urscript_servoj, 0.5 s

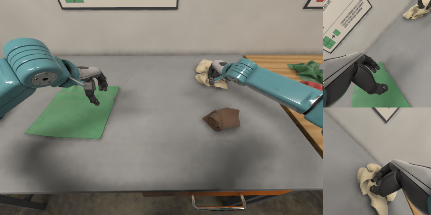R joints 81 39 -75 78 29 -44 55, 738 -239 848, 35 1 -94, 94 4 35, 13, tips 15 32 124, 21 60 125, 4 60 126. L joints 71 50 -48 124 46 -91 53, 538 213 927, 6 0 -100, -99 8 -7, 50, tips 15 -14 125, 21 -79 125, 4 -79 125. Torso joints 205. Base. Head 0 49. Camera 191 0 1255, 66 0 -75, 0 -100 0
servoj([1.4136, 0.6816, -1.3116, 1.3698, 0.5132, -0.7762, 0.9604]) # right
rq_move(221) # right
set_thumb([0.015, 0.032, 0.124]) # right
set_index([0.021, 0.060, 0.125]) # right
set_middle([0.004, 0.060, 0.126]) # right
servoj([1.2313, 0.8662, -0.8424, 2.1636, 0.8106, -1.5877, 0.9172]) # left
rq_move(122) # left
set_thumb([0.015, -0.014, 0.125]) # left
set_index([0.021, -0.079, 0.125]) # left
set_middle([0.004, -0.079, 0.125]) # left
set_torso([0.205])
set_base([0.000, 0.000, 0.0000])
set_head([0.0014, 0.8498])

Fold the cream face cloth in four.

servoj([1.4022, 0.5682, -1.3292, 1.5595, 0.4062, -1.0875, 1.1526]) # right
rq_move(212) # right
set_thumb([0.017, 0.029, 0.125]) # right
set_middle([0.004, 0.061, 0.126]) # right
rq_move(121) # left
set_thumb([0.016, -0.014, 0.125]) # left
set_middle([0.004, -0.079, 0.126]) # left
